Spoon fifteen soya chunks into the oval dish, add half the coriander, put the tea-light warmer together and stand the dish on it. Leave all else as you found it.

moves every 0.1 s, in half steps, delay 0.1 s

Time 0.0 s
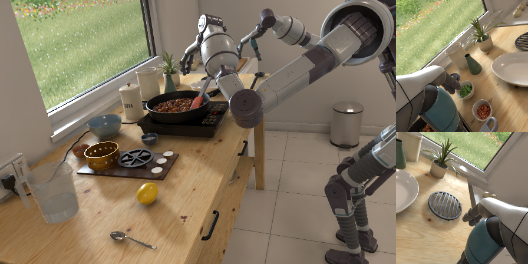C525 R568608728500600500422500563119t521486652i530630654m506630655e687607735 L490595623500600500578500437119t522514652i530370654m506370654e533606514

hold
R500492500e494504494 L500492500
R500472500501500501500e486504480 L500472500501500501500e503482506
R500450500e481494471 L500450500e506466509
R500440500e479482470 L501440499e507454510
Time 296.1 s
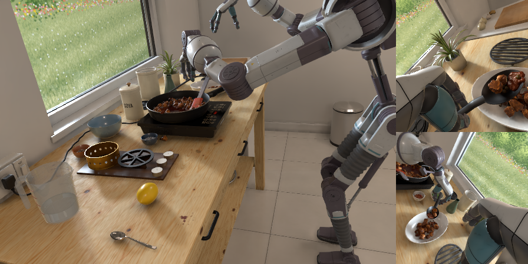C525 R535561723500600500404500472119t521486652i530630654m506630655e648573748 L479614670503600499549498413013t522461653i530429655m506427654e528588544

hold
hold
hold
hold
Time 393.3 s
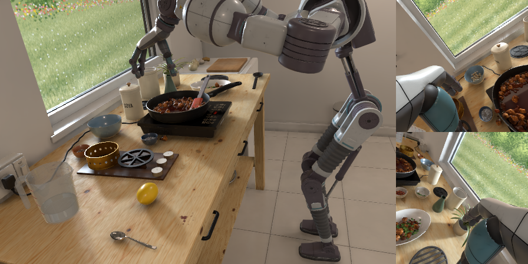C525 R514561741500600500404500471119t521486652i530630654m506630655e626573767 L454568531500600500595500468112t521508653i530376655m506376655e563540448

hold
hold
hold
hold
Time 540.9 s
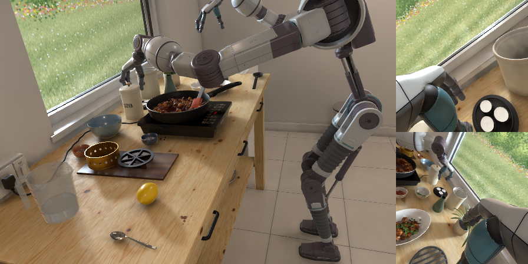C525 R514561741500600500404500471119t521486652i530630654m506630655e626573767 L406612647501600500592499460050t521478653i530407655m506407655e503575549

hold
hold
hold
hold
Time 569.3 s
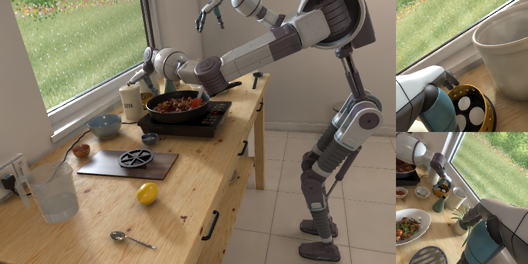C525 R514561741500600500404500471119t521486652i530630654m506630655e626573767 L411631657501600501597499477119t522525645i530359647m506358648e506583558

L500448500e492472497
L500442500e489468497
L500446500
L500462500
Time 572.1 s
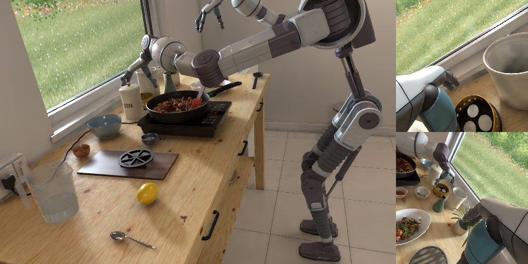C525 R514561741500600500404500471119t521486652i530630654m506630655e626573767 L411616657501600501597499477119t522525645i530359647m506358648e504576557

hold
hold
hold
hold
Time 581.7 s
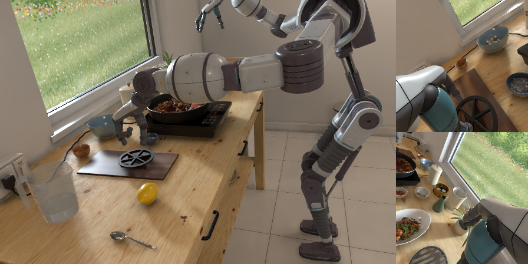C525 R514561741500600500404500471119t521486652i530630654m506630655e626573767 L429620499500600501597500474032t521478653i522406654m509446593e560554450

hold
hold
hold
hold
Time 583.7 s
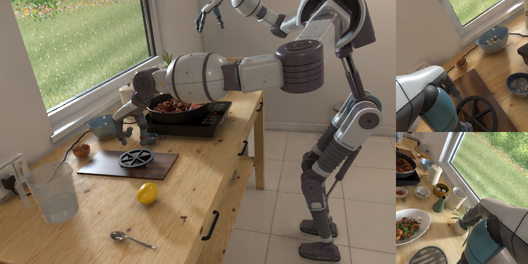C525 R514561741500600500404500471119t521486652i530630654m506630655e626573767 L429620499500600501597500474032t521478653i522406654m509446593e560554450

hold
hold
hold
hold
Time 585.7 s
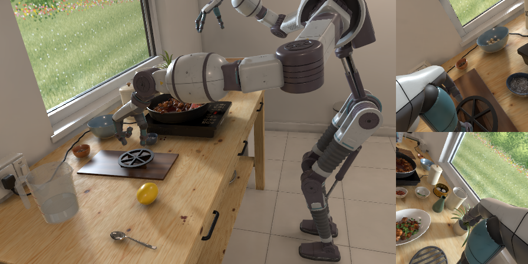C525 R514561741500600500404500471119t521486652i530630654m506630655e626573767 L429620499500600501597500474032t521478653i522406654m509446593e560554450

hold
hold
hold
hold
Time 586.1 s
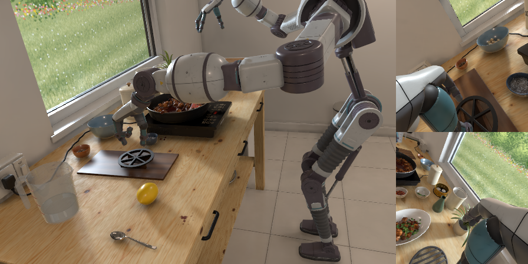C525 R514561741500600500404500471119t521486652i530630654m506630655e626573767 L429620499500600501597500474032t521478653i522406654m509446593e560554450

hold
hold
hold
hold
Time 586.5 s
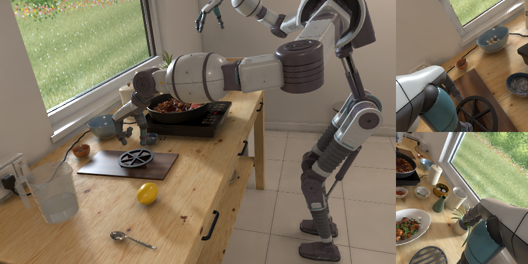C525 R514561741500600500404500471119t521486652i530630654m506630655e626573767 L429620499500600501597500474032t521478653i522406654m509446593e560554450

hold
hold
hold
L500504500
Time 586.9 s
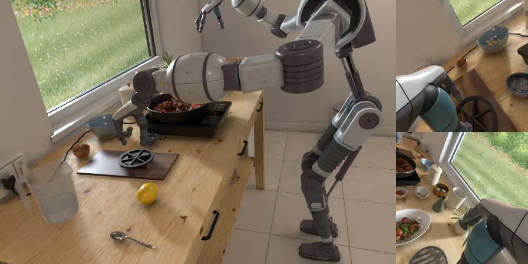C525 R514561741500600500404500471119t521486652i530630654m506630655e626573767 L429620499500600501597500474032t521478653i522406654m509446593e560554450

L504524499
L506546497
L506554497
L503550497
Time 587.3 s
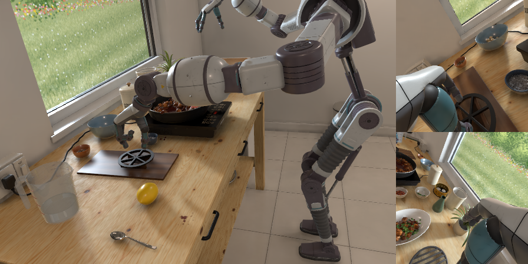C525 R514561741500600500404500471119t521486652i530630654m506630655e626573767 L430626498500600500597500474032t521478653i522406654m509446593e560555450

L501542499
L501536499
L500520500
L500506500
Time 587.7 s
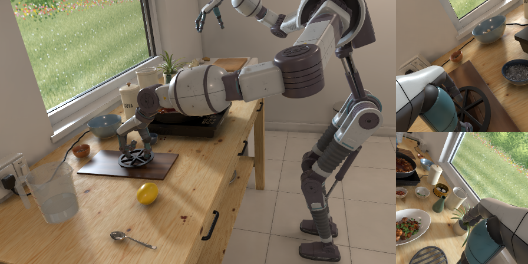C525 R514561741500600500404500471119t521486652i530630654m506630655e626573767 L430634498500600501597500474032t521478653i522406654m509446593e560558451

hold
hold
hold
hold
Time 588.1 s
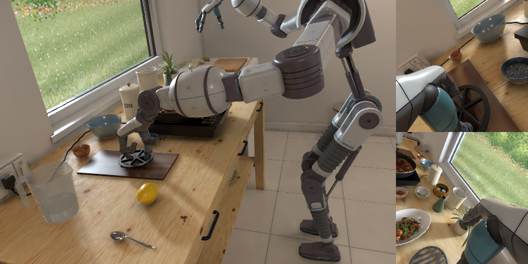C525 R514561741500600500404500471119t521486652i530630654m506630655e626573767 L430634498500600501597500474032t521478653i522406654m509446593e560557451

hold
hold
hold
Lt500496500i500503500
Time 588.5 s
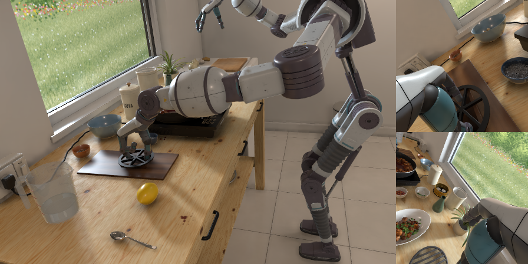C525 R514561741500600500404500471119t521486652i530630654m506630655e626573767 L430634498500600501597500474032t521478653i522406654m509446593e560557451

Lt500495500i500504500
Li500504500
Lt500496500i500504500
Lt500497500i500504500
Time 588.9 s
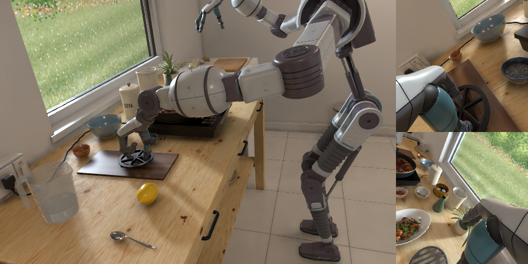C525 R514561741500600500404500471119t521486652i530630654m506630655e626573767 L430634498500600501597500474026t521474653i522409654m509446593e560557451

Lt500497500i500504500
Lt500497500i500499500
Lt500496500
Lt500496500
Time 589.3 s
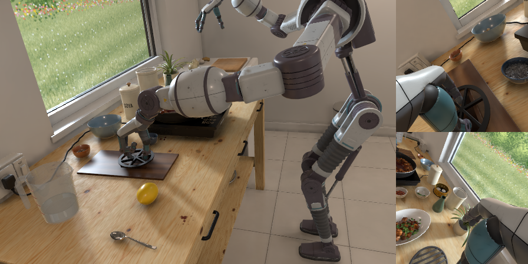C525 R514561741500600500404500471119t521486652i530630654m506630655e626573767 L430634498500600501597500474022t521470653i522411655m509446593e560557451

Lt500496500
Lt500496500
Lt500496500
hold
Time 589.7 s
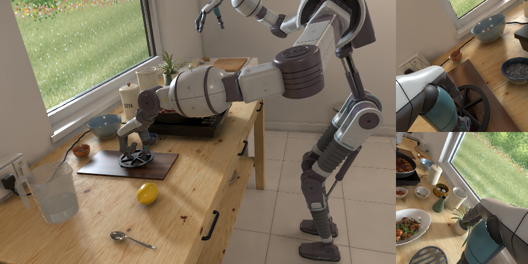C525 R514561741500600500404500471119t521486652i530630654m506630655e626573767 L430634498500600501597500474018t521466653i522410655m509446593e560557451

Lt500497500
Lt500496500
hold
Lt501496500
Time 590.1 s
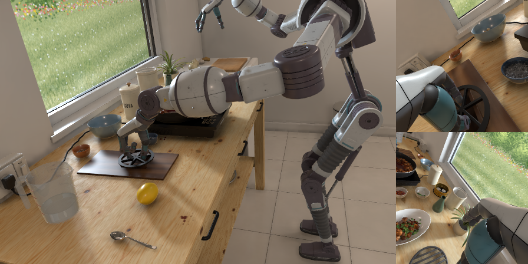C525 R514561741500600500404500471119t521486652i530630654m506630655e626573767 L430634498500600501597500474015t521463653i522410655m509446593e560557451

Lt501496500
Lt501495500
Lt500496499i500504500m500500499
Lt501492497i501510498m500500496
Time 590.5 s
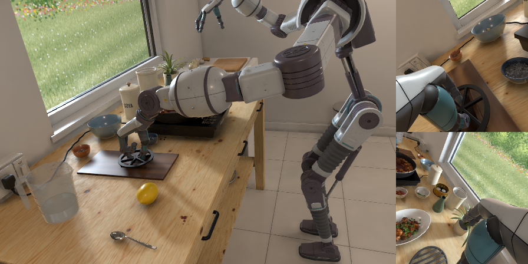C525 R514561741500600500404500471119t521486652i530630654m506630655e626573767 L430634498500600501597500474012t521460654i522409655m509446593e560557451

Lt501491497i501511498
Lt501490497i501510498m500500496
Lm500500496
L500490500m500500496
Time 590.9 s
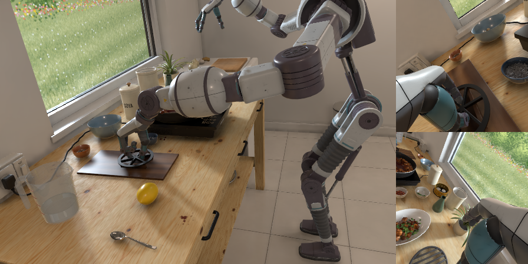C525 R514561741500600500404500471119t521486652i530630654m506630655e626573767 L430634498500600501597500474008t522458653i522413654m509446589e560558451

L500474500m500500496
L499458501t501490497i501510498m500500496
L500448500t501488496i502512498m500500496
L500450500t501485495i502515497m500500496
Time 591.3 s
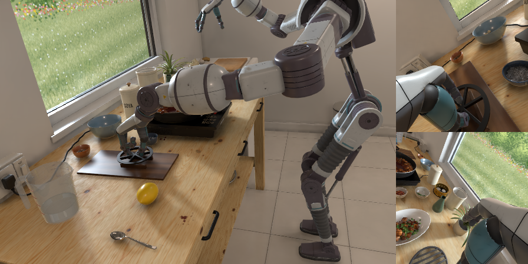C525 R514560741500600500404500471119t521486652i530630654m506630655e626573767 L430629498500600501597500474008t522458653i522413654m509446583e561555450

L500458500t501484495i502517497
L501476501t502482494i503519495m500499497
Lt502480493i503521495
L500496500m500499499
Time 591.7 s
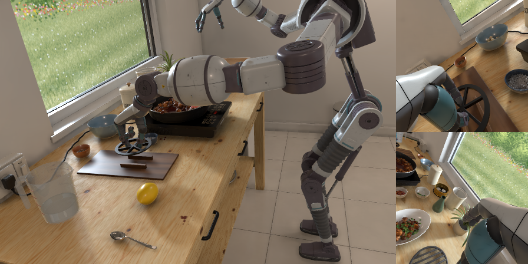C525 R514561741500600500404500471119t521486652i530630654m506630655e626573767 L430622498500600500597500474007t521457652i523414654m509445579e561554449

Lt502479493
hold
hold
Lt503479493i504522494
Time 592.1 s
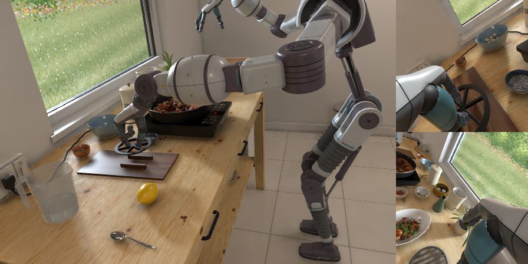C525 R514561741500600500404500471119t521486652i530630654m506630655e626573767 L430622498500600501597500474007t521456652i522414655m509444579e561554449

hold
hold
hold
hold
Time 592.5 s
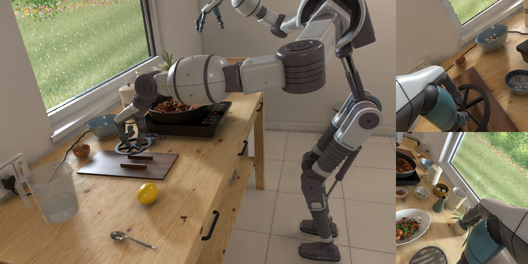C525 R514561741500600500404500471119t521486652i530630654m506630655e626573767 L430622498500600501597500474007t521456653i524414655m509444579e561554449

hold
hold
hold
hold
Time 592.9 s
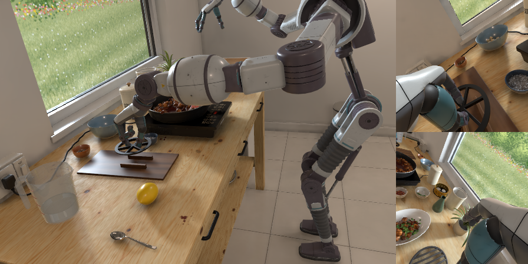C525 R514561741500600500404500471119t521486652i530630654m506630655e626573767 L430622498500600501597500474007t521456653i524414655m509444579e561554449

hold
hold
hold
hold
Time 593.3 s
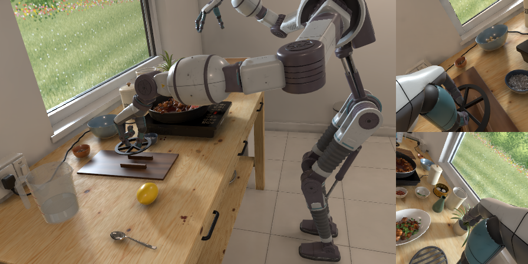C525 R514561741500600500404500471119t521486652i530630654m506630655e626573767 L430622498500600501597500474007t521456653i524414655m509444579e561554449

hold
hold
hold
hold
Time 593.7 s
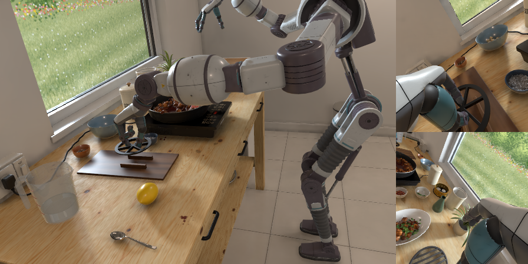C525 R514561741500600500404500471119t521486652i530630654m506630655e626573767 L430622498500600501597500474007t521456653i524414655m509444579e561554449

hold
hold
L505484520t504479493i502522494
L511466543
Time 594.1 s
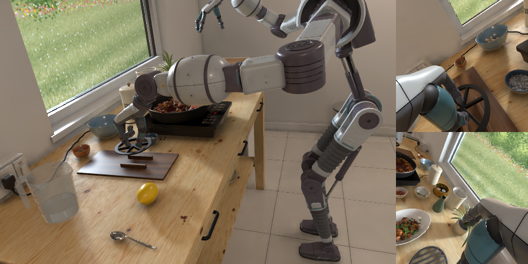C525 R514561741500600500404500471119t521486652i530630654m506630655e626573767 L430622498500600500597500474007t521456653i524414655m509444579e561554449

L515448564
L517440578
L520436587t502478492e481496510
L520432589
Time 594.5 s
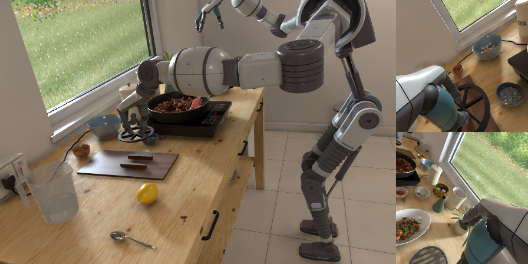C525 R514561741500600500404500471119t521486652i530630654m506630655e626573767 L434611512500600500597500474006t522456653i522414655m509444579e559553450

L520430587
L520434587
L517438589
L514442592
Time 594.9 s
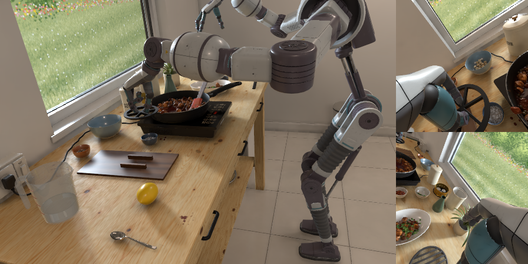C525 R514561741500600500404500471119t521486652i530630654m506630655e626573767 L438598530500600500597500474006t522456653i522414655m509444579e553555454

L513450596
L508456598
L504466599e438522554
L500472600e435520560
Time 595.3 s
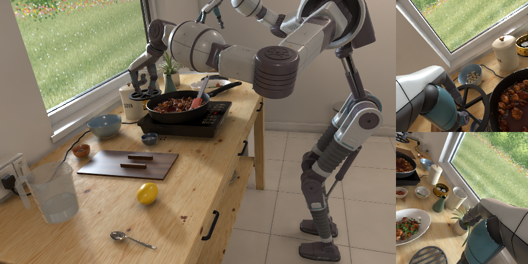C525 R514561741500600500404500471119t521486652i530630654m506630655e626573767 L440588550500600501597500474006t522456653i522414655m509444579e542561464

L496480605e434522567
L493488607
L490492610
L488496612
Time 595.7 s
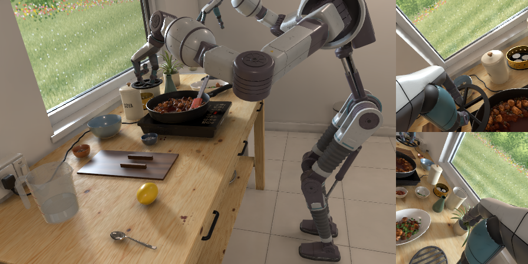C525 R514561741500600500404500471119t521486652i530630654m506630655e626573767 L439584572500600500597500474006t522456653i522414655m509444579e528566479

L487500610
L487498610e445512587
L487498610e449506588
L488496612e452504591
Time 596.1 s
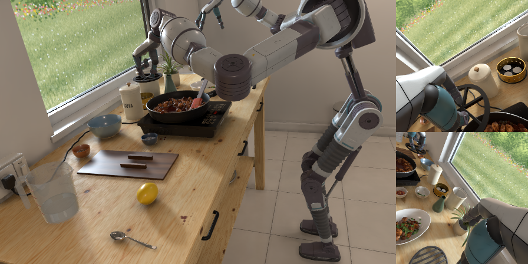C525 R514561741500600500404500471119t521486652i530630654m506630655e626573767 L436585595501600500597499474006t522456653i522414655m509444579e516569497

L488498612e455506594
L488500612e459504596
L487498610e465500596
L486496609e467496596
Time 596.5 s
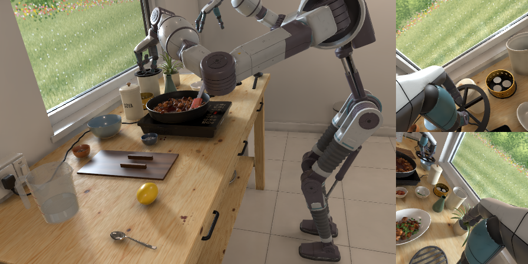C525 R514561741500600500404501471119t521486652i530630654m506630655e626573767 L433585618501600500597499474006t522456653i522414655m509444579e508570517

L488498609e472496597
L488502609e477496597
L484504602e483494592
L479516590e487498582
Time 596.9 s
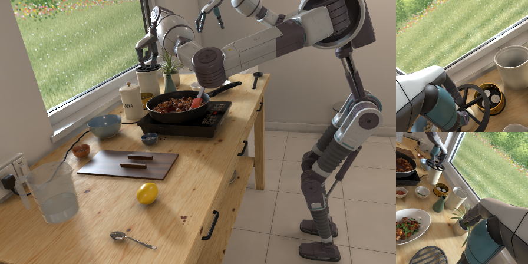C525 R514560741500600500404500471119t521486652i530630654m506630655e626573767 L430585641501600500597499474006t522456653i522414655m509444579e502568538

L472534572e493506568
L465548553
L457564533
L450578518
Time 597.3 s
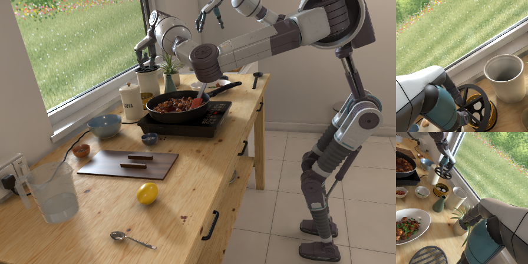C525 R514561741500600500404500471119t521486652i530630654m506630655e626573767 L424592656501600500597499474006t522456653i522414655m509444579e502570551

L449584508
L452582502
L460568499e505516514
L470548498500500503500
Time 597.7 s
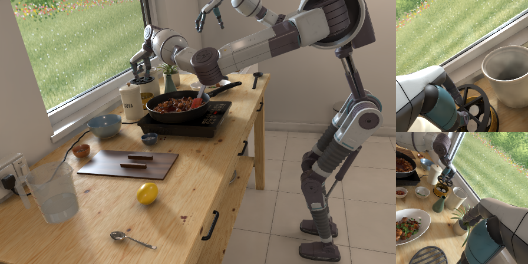C525 R514561741500600500404500471119t521486652i530630654m506630655e626573767 L414609658501600500597499474006t522456653i522414655m509444579e503575557

L484524498
hold
hold
hold
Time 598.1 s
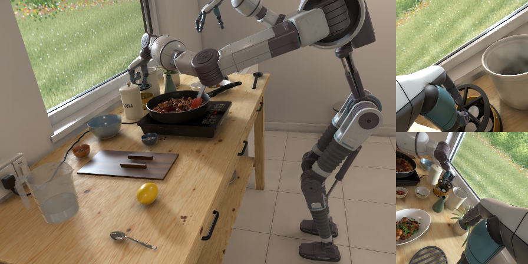C525 R514561741500600500404500471119t521486652i530630654m506630655e626573767 L411614658500600500597499474006t522456653i522414655m509444579e503576558

hold
hold
hold
hold
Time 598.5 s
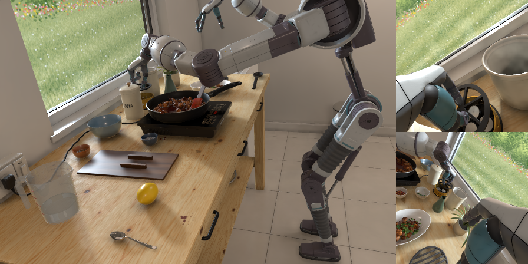C525 R514561741500600500404500471119t521486652i530630654m506630655e626573767 L411614658500600500597500474006t522456653i522414655m509444579e503576557

hold
hold
hold
hold
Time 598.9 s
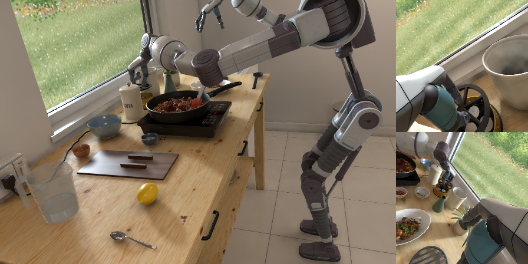C525 R514561741500600500404500471119t521486652i530630654m506630655e626573767 L411614658500600500597500474006t522456653i522414655m509444579e503576557

hold
hold
hold
hold
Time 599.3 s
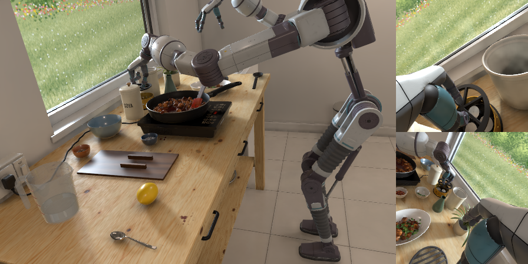C525 R514561741500600500404500471119t521486652i530630654m506630655e626573767 L411614658500600500597500474006t522456653i522414655m509444579e503576557

hold
hold
hold
hold
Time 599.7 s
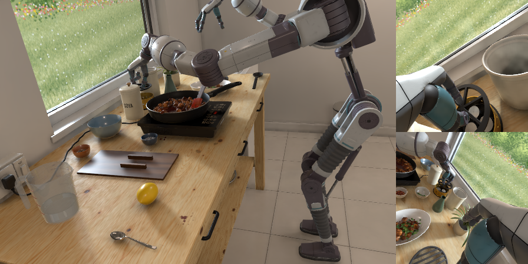C525 R514561741500600500404500471119t521486652i530630654m506630655e626573767 L411614658500600500597500474006t522456653i522414655m509444579e503576557

hold
hold
hold
hold
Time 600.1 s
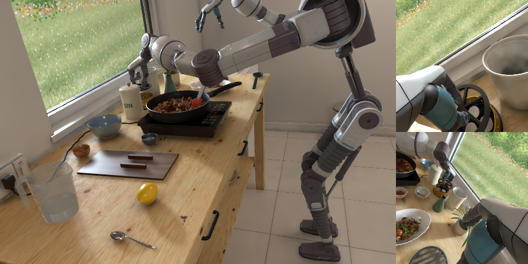C525 R514561741500600500404500471119t521486652i530630654m506630655e626573767 L411614658500600500597500474006t522456653i522414655m509444579e503576557

L503516497
L507532496
L509542494
L507534496
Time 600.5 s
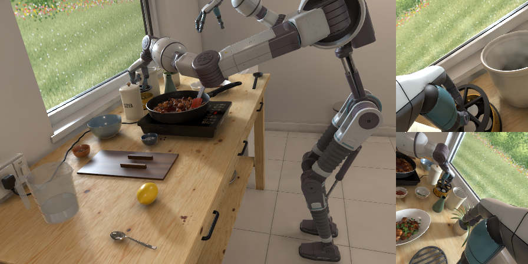C525 R514561741500600500404500471119t521486652i530630654m506630655e626573767 L412619657500600500597500474006t522456653i522414655m509444579e504579556

L504528499
L503522500
L501514501
L501512499
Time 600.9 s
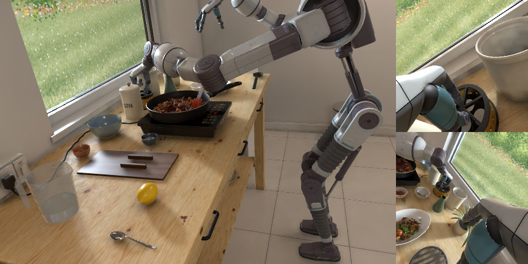C525 R514561741500600500404500471119t521486652i530630654m506630655e626573767 L412625657500600500597500474006t522456653i522414655m509444579e505582556

L500506500t504478492
hold
hold
Lt501478492
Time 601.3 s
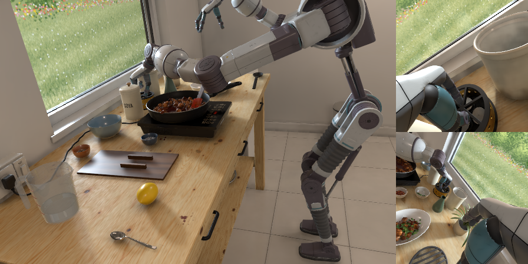C525 R514561741500600500404500471119t521486652i530630654m506630655e626573767 L412626657500600500597500474006t523456653i522414655m509444579e506582556

hold
hold
hold
hold
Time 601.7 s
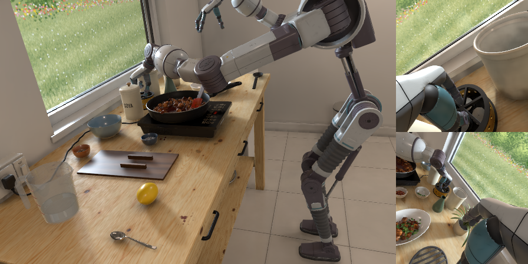C525 R514561741500600500404500471119t521486652i530630654m506630655e626573767 L412626657500600500597500474006t521456653i522414655m509444579e506582556

hold
hold
hold
hold
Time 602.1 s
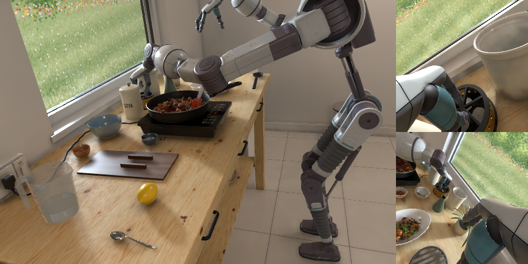C525 R514561741500600500404500471119t521486652i530630654m506630655e626573767 L412626657500600500597500474006t521456653i522414655m509444579e506582556

hold
hold
hold
hold
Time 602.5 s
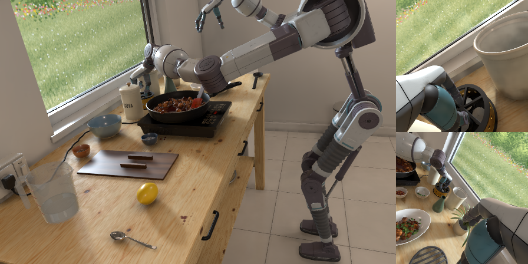C525 R514561741500600500404500471119t521486652i530630654m506630655e626573767 L412626657500600500597500474006t521456653i522414655m509444579e506582556

hold
hold
hold
hold
